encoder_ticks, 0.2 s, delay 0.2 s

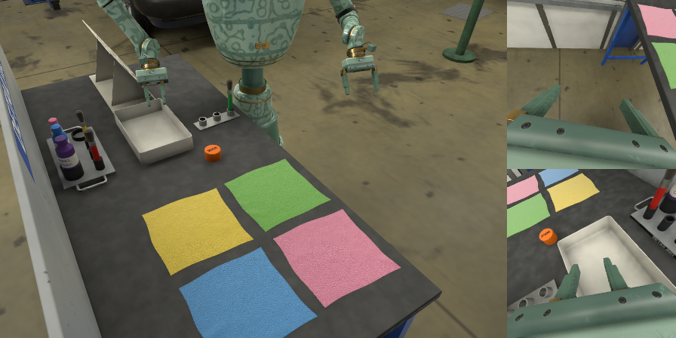R joints 1 95 -76 126 -37 -52 148, 242 -435 139, 72 -1 -70, -2 -100 -1, 44. L joints -17 38 -4 126 37 -73 48, 382 328 158, 64 0 -77, 0 -100 0, 110. Torso joints 482. Base. Camera 1547 -421 885, -73 20 -65, 26 96 0
2057,3130,1178,3478,1623,1451,3731,44,1850,2480,2004,3487,2469,1216,2594,110,482,0,0,2048

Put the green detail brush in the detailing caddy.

2029,3104,1166,3514,1508,1492,3629,44,1850,2480,2004,3487,2469,1216,2594,110,482,0,0,2048
